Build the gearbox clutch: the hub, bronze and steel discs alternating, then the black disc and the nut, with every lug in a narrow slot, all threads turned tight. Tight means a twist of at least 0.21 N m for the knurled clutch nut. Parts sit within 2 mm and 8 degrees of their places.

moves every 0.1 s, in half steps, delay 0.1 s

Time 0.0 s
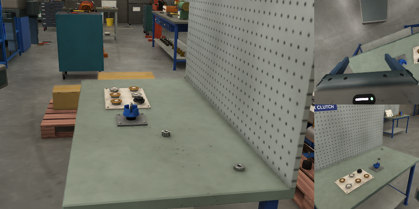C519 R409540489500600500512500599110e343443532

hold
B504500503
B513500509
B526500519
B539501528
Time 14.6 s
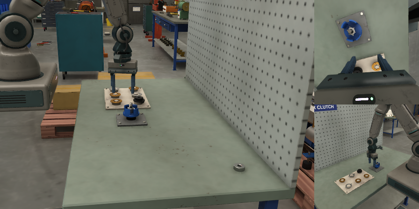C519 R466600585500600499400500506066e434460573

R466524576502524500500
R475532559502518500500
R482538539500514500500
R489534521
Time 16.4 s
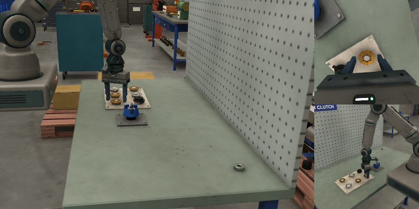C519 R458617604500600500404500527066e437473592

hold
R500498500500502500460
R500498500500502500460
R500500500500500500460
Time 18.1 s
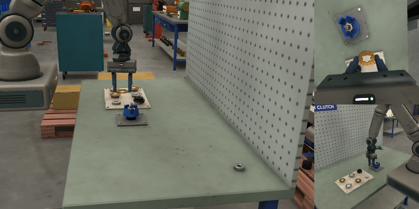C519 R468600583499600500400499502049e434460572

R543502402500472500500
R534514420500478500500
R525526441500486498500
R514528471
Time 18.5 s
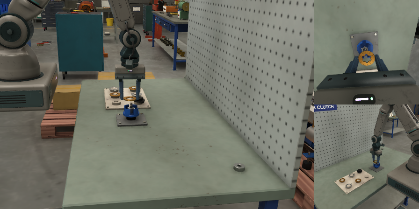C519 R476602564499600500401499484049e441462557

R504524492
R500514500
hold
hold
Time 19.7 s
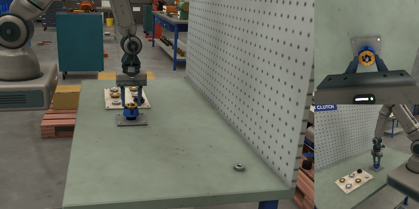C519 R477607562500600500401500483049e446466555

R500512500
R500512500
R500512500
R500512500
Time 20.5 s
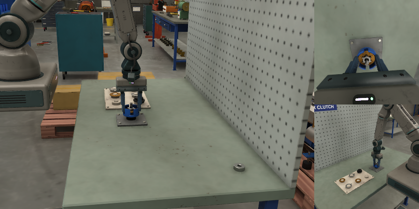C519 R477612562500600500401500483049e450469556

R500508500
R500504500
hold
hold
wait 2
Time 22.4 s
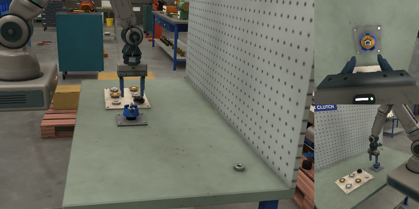C519 R477600575500600500402500482066e440462562

R504500614
R504500614
R502502614
R502506614
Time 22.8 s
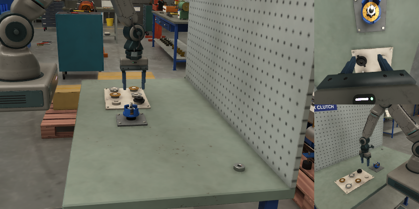C519 R478600598500600500402500482066e438465576

R502510610
R501516598
R500524582
R501532562
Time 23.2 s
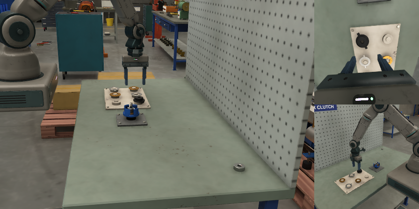C519 R478602621500600500402500482066e437472589

R503534546502498500500
R501530526
R501524510
R500514502500500500500
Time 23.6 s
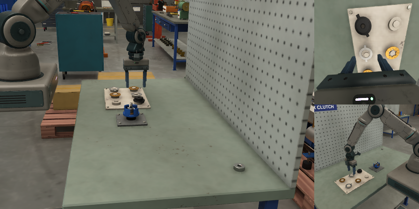C519 R478608631500600500402500481066e439479596

hold
hold
hold
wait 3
R502514498
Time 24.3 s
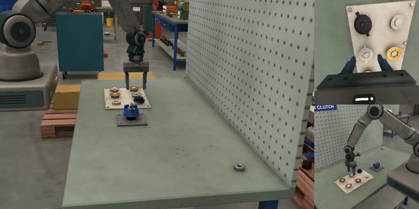C519 R478610631500600500402500481066e439480597

R506530498
R506534498
R502526500
R498514500
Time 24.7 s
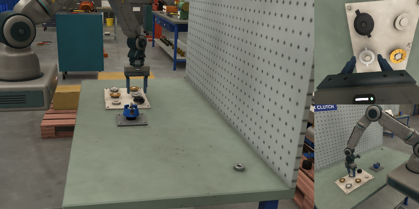C519 R479616631500600500402500482066e442484598

hold
hold
R500500498500500500460
R500500498500500500460
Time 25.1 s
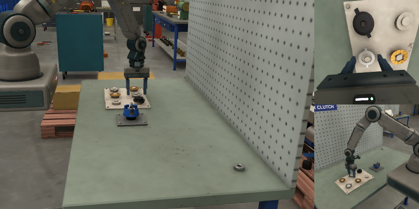C519 R479617631500600500402500481066e442485598

R500500500500500500460
R500500500500500500490
R500496500500500500490
R500482500500500500490
R500464498e484476497
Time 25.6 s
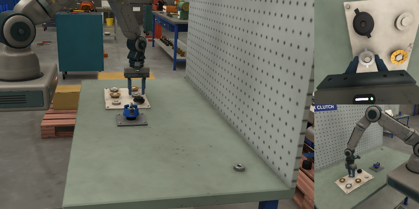C519 R479616631500600500402500481049e442485598

R500444492
R499432482
R500438468
R497454452
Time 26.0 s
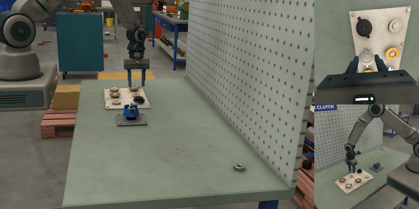C519 R479605629500600500402500481049e438477595

R498474434500502500500
R497488416
R497496400
R496498390
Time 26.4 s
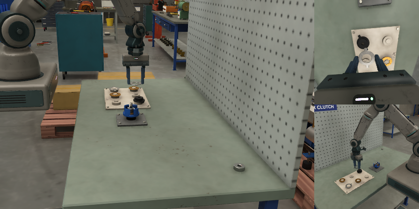C519 R478600614500600501402500482049e437469586

R496500386
R496500384
R496500384
R496500386498502500500
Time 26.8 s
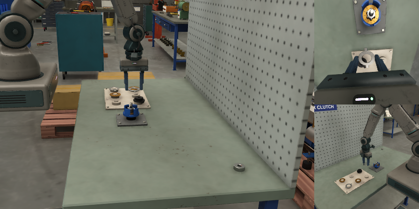C519 R478600590500600501402500482049e439464573

R496500388
R496502396
R497514416
R497526442
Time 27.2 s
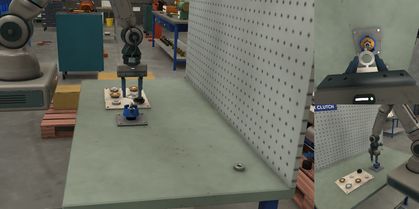C519 R477600568500600500401500483049e441462559

R498530470
R499524490
R500512498
R500504500
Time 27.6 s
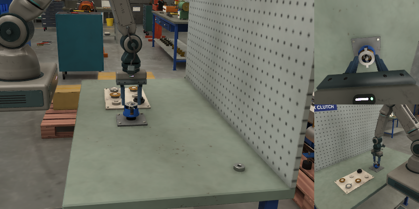C519 R477606562500600500401500483049e445465554

hold
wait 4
R500502500
R500506500
R500510500
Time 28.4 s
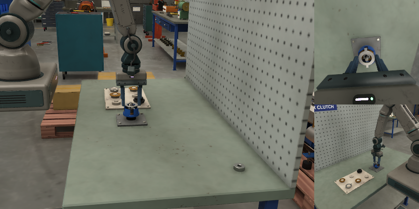C519 R477606562500600500401500483049e446465555

R500510500
R500510500
R500510500
R500510500
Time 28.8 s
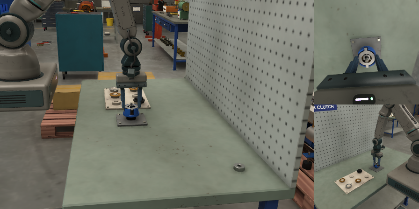C519 R477608562500600500401500483049e447467555

R500510500
R500510500
R500512500
R500512500
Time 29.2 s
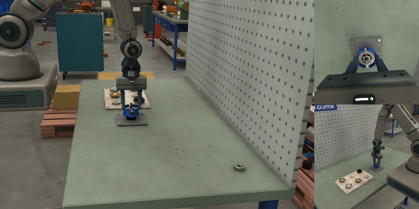C519 R477611562500600500401500483049e449469556

R500510500
R500506500
hold
hold
hold
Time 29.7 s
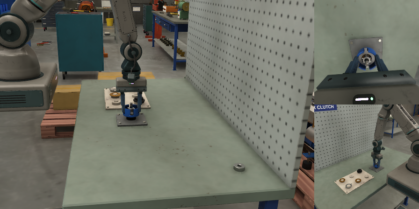C519 R477612562500600500401500483049e450470556

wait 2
R500500500500500500510
hold
R500498500
R500496500
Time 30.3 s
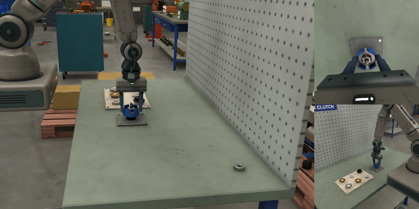C519 R477612562500600500401500483059e450470556

R500482500
R500468500e476476499
R498454506e464466502
R493448516500500502505e460464506
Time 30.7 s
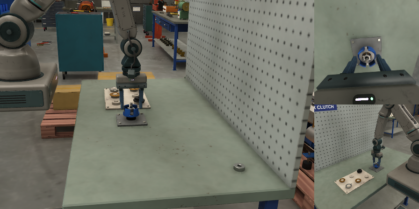C519 R477608562500600500401500483059e447467556

R486456541e463470522
R478472565500500500506e468480540
R471488588e473490556
R467496600e476498565
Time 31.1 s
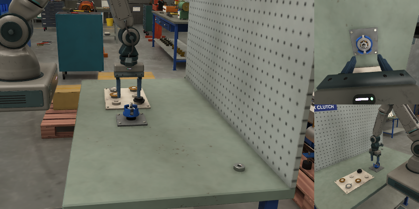C519 R474600572500600500401500483065e440461560

R466500606e476502569
R466500608e476504567
R466500606e474506566
R464502606502500500500e472508566
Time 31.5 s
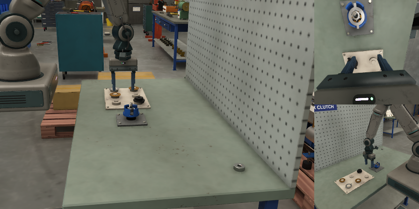C519 R466600594500600499401500483065e434461574

R464506606
R466510604
R469516592
R474522578
